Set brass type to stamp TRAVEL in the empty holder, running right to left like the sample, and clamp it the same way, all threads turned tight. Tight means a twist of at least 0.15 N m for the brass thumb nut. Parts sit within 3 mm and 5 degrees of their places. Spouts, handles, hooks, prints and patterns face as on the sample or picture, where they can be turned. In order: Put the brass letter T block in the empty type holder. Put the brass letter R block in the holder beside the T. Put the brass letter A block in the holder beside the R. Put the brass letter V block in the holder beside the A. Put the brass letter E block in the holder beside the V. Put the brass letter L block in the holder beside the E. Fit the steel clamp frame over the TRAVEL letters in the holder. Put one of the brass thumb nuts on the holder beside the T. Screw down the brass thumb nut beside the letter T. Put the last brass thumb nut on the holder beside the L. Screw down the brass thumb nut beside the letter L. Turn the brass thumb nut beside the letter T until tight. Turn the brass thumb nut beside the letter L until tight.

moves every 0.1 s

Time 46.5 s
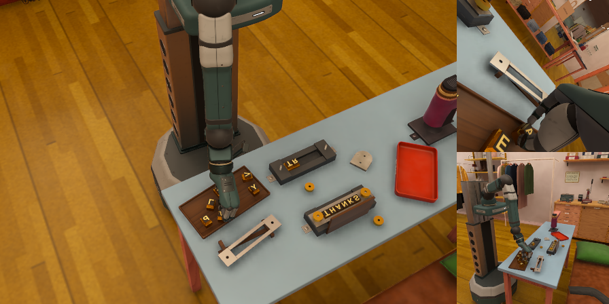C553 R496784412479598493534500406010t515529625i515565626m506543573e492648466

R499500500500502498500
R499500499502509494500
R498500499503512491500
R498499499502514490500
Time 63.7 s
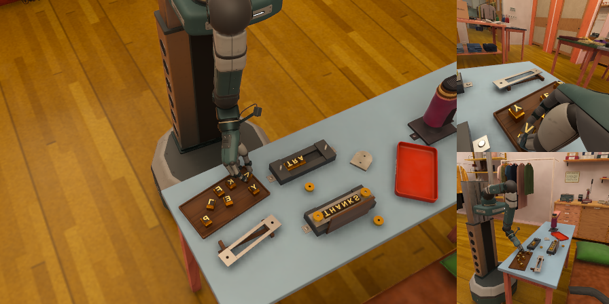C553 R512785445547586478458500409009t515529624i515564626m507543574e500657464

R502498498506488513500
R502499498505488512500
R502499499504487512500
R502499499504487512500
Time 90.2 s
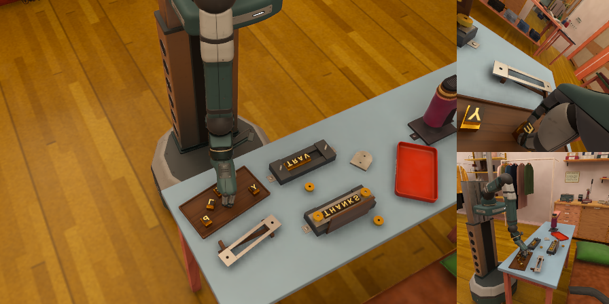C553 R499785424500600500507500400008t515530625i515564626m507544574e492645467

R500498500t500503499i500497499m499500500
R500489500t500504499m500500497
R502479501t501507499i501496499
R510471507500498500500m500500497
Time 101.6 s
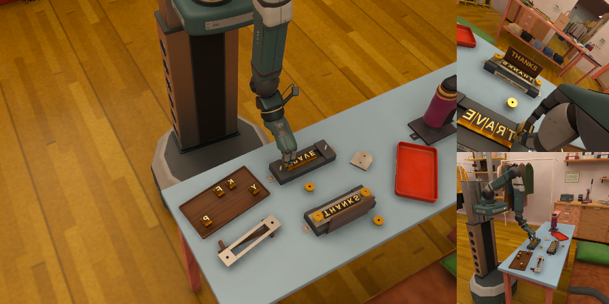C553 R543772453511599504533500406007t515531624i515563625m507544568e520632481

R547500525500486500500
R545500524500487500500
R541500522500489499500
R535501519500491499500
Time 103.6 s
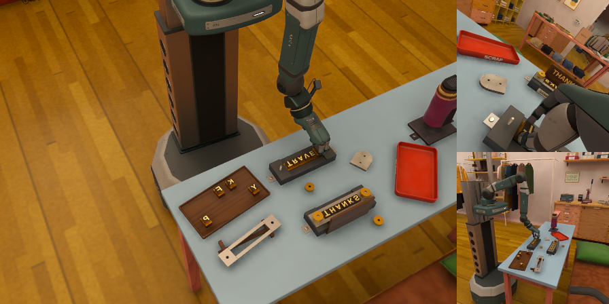C553 R566780465515599508548500412007t515531624i515563625m507544568e538641488

R500506501
R501505501
R501505500
R500504500
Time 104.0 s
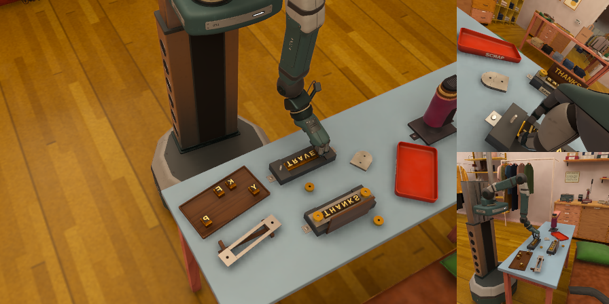C553 R566783466515599508548500413007t515531624i515563625m507544568e539643487

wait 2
Rt500504499m500500499
Rt500502500i500498500
R500499500t500499500i500501500m500500501
R500497500t500497500i500503500m500500501
R499490499t500496500i500505500
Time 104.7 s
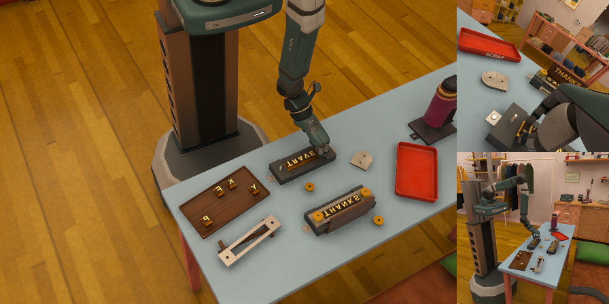C553 R566782466515599508548500413010t515530624i515564625m507544568e539643487

R497483496499500501500t500487500i500513500m500500502
R490481485497500502500t500483500i500516500
R481485473495499504500i500513500
R475493463494499507500m499499504
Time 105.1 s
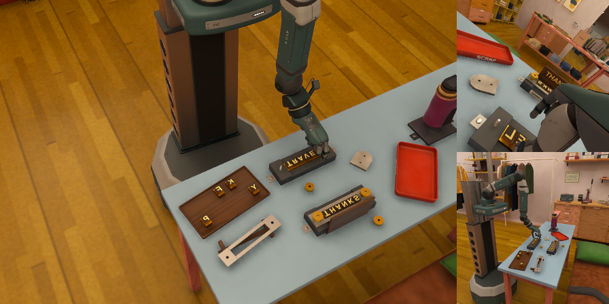C553 R562776460512599504549498413032t515514625i515580625m507544570e534637487

R472499459493498508500
R471502458493498508500
R470503458493498508500
R470503457493498508500m500500501
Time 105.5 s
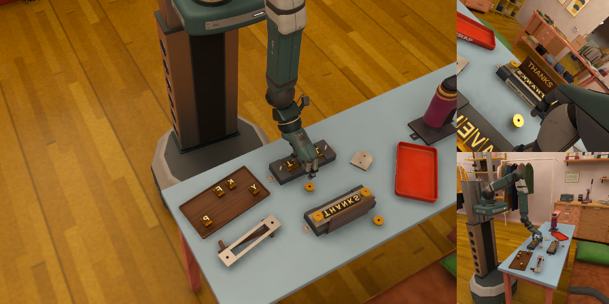C553 R550776442501600495552495415036t515512624i515582625m506543573e525638480

R469503458494497509500
R469502458494496509500
R470502458494496509500
R470502458494496509500
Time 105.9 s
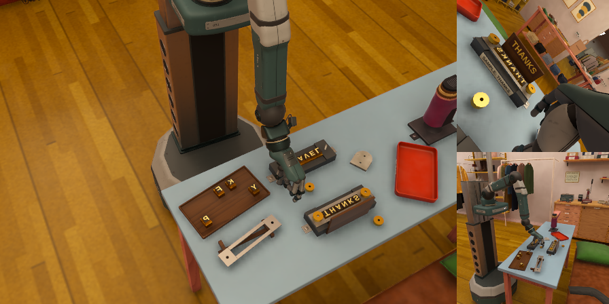C553 R538777424489598486557494418036t515511624i515582625m506543574e516641474

R470503458495496510500
R470503458495496510500
R471503460495495509500
R474502464495496509500
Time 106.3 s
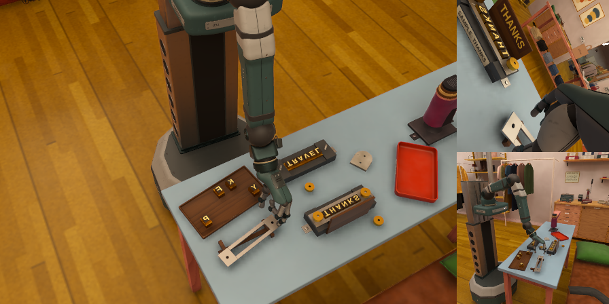C553 R526778406476595478562497422036t515511624i515582625m506543574e509646469

R478502469496496508500
R482502475497497506500
R486502481498497505500
R491500489
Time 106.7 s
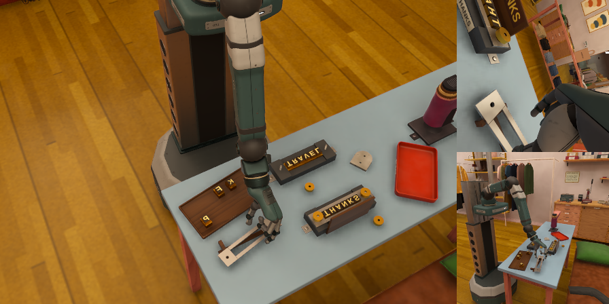C553 R518779395469591472566500425036t515511624i515582625m506543574e505651467

hold
hold
R500500500
R499502500500500500500
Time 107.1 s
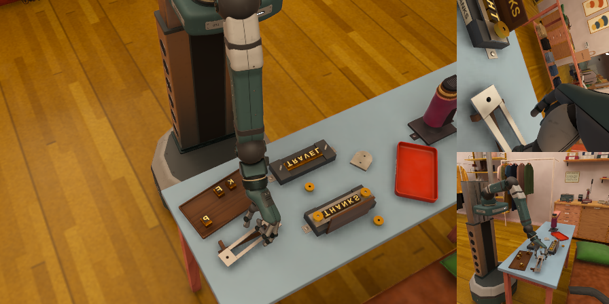C553 R517779394468590472567500425036t515511624i515582625m506543574e504651467

R495510500500502500500
R491518500500503499500
R492521500
R495518501
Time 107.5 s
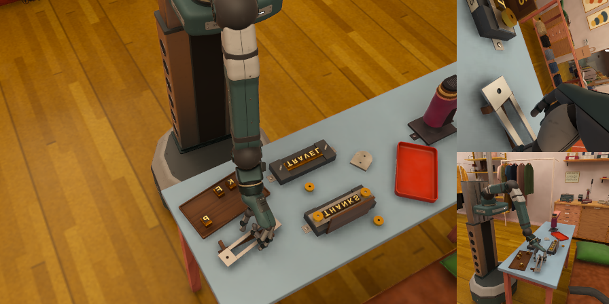C553 R515786394468591473565500424036t515511624i515582625m506543574e503656465

R498510501
R500503500500500500500
hold
R500500500
Rt500505500i500495500
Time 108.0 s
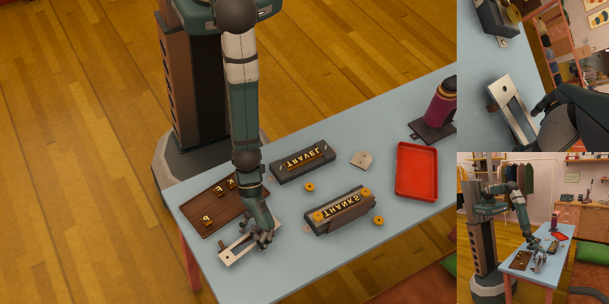C553 R514788394468591473565500424036t515511624i515582626m506543574e503658465

hold
Rt500505500i500495500
Rt500504500i500495500
Rt500504500i500495500
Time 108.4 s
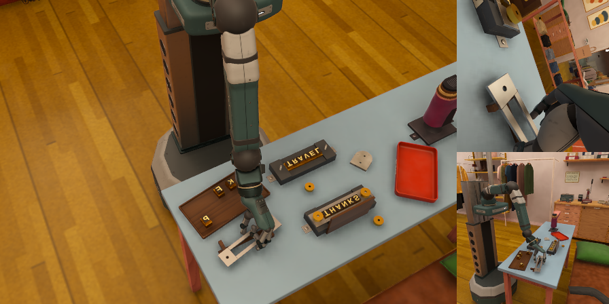C553 R514788394468591473565500424027t515517624i515575626m506543574e503658465

Rt500504500i500495500
Rt500504500i500495500
Rt500502499i500497499
R500500500501501499500t500505499i500495499m500500497
R499500499503504497500
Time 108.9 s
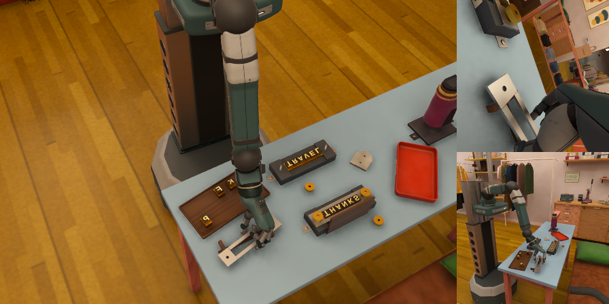C553 R514788394469591474564500423024t515518624i515573625m506543573e503658465

R499499499504508494500t500506499i500494499m500500497
R499499498505511492500m500500497
R499499498506512491500m500500497
R498499498505512491500m500500497
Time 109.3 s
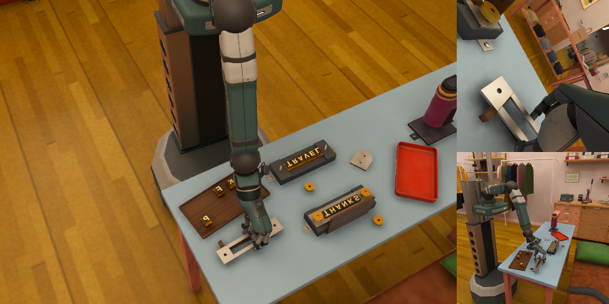C553 R514788394476596486551500414024t515519624i515573625m506543569e502658464

R498499499505513491500
R498499499504513491500m500501498
R499499499504513491500
R498500499503513491500
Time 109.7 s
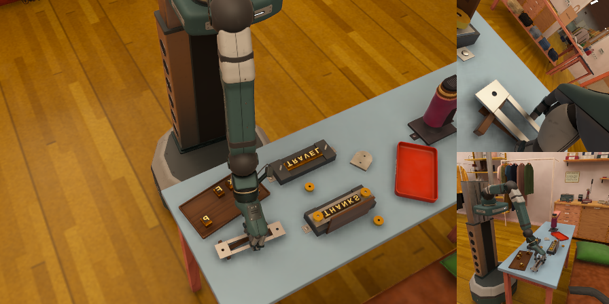C553 R514788394487599495534500406025t515519624i515573625m506544567e501658464

R498500499503513491500
R498500499502513491500
R498500500502513491500
R498500500502513491500
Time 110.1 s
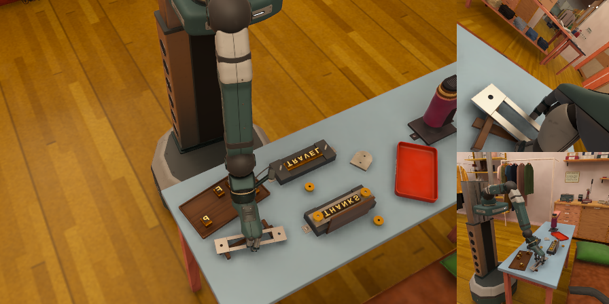C553 R514788394500600500516500401025t514519624i515573625m506544567e500658464

R498500500501513491500
R498500500500514490500
R497500500500513490500
R498500500500512491500
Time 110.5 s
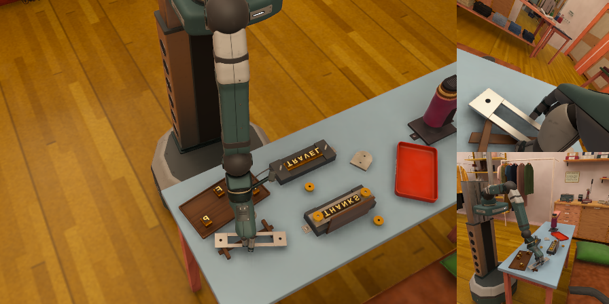C553 R514788394513599499496500400025t514519624i515573625m506544567e498658464

R498500500500510493500
R499500500500503498500
R500500500500495504500
R501500500500491507500
